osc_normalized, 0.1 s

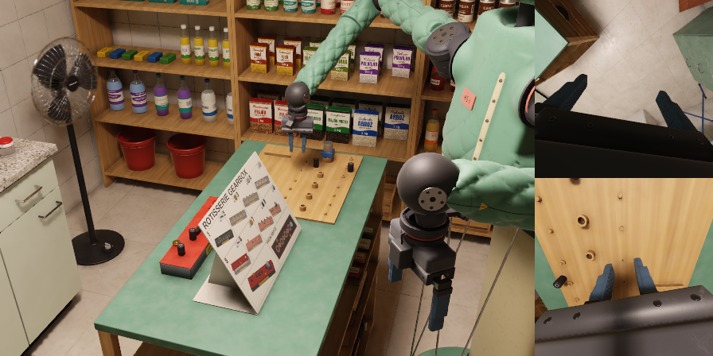R 416 -616 124, 1 0 -100, 89 -46 1, 32. L 693 580 487, 0 0 -100, 0 100 0, 110. Base. Camera 1138 1199 1135, -27 -82 -50, -94 33 -3

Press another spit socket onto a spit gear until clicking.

[-0.135, -0.054, -0.031, -0.003, 0.010, 0.013, 0.41, 0.000, 0.000, 0.000, 0.000, 0.000, 0.000, -1.00, 0.000, 0.000, 0.000]
